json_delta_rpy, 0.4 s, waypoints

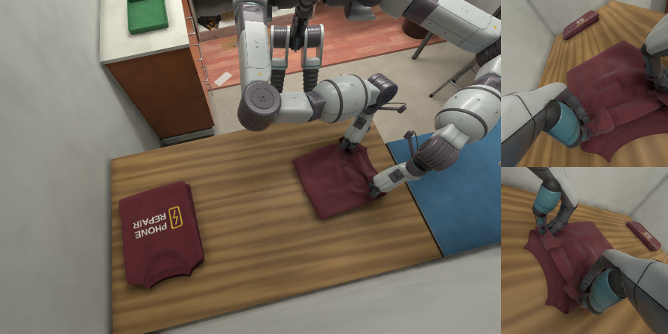R 487 196 845, -12 9 -99, 78 -61 -15, 5, tips 21 46 153, 30 71 154, 6 71 154. L 678 272 846, -8 14 -99, -49 86 16, 6, tips 21 -45 153, 30 -72 155, 6 -71 154. Base. Camera 1017 -164 1801, -40 -6 -92, -3 100 -5

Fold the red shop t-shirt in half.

{"right": {"position": {"x": -2.1, "y": 2.0, "z": 1.0}, "rotation": {"roll": 3.2, "pitch": 3.9, "yaw": 0.1}, "grip": 0.20, "thumb": {"thumb_x": 0.7, "thumb_y": -11.4, "thumb_z": 0.6}, "index": {"index_x": 0.1, "index_y": 11.1, "index_z": 0.5}, "middle": {"middle_x": -0.1, "middle_y": 10.5, "middle_z": 0.5}}, "left": {"position": {"x": -0.8, "y": 2.0, "z": 0.8}, "rotation": {"roll": 4.3, "pitch": 2.4, "yaw": 0.1}, "grip": 0.22, "thumb": {"thumb_x": 0.6, "thumb_y": 11.5, "thumb_z": 0.2}, "index": {"index_x": -0.3, "index_y": -14.4, "index_z": -1.1}, "middle": {"middle_x": -0.1, "middle_y": -10.3, "middle_z": -0.1}}, "base": {"forward": -0.1, "left": 0.1, "turn_left": 0.0}}
